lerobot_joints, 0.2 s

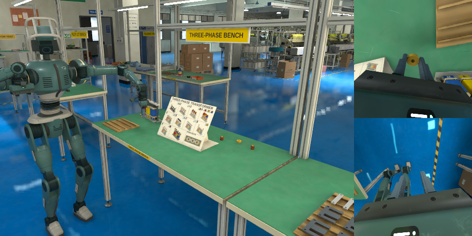R joints 77 72 -54 131 -77 110 -121, 319 -289 1124, 0 0 -100, 0 -100 0, 39. L joints 90 69 -110 84 -88 70 71, 458 457 919, 1 0 -100, -83 56 -1, 31. Torso joints 461. Base. Camera 1876 -848 1506, -61 73 -30, 77 64 0
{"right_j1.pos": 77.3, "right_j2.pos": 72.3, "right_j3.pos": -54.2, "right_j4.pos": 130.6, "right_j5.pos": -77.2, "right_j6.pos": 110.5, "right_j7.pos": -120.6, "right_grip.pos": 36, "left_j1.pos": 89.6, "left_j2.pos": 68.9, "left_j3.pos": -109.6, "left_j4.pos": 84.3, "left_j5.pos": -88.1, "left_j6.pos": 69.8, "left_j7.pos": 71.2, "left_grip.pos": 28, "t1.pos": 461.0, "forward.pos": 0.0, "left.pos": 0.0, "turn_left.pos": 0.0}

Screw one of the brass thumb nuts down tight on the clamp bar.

{"right_j1.pos": 77.5, "right_j2.pos": 72.2, "right_j3.pos": -54.1, "right_j4.pos": 130.5, "right_j5.pos": -77.1, "right_j6.pos": 110.7, "right_j7.pos": -120.5, "right_grip.pos": 36, "left_j1.pos": 93.3, "left_j2.pos": 72.9, "left_j3.pos": -110.8, "left_j4.pos": 81.3, "left_j5.pos": -86.6, "left_j6.pos": 72.7, "left_j7.pos": 73.4, "left_grip.pos": 0, "t1.pos": 459.9, "forward.pos": 0.0, "left.pos": 0.0, "turn_left.pos": 0.0}
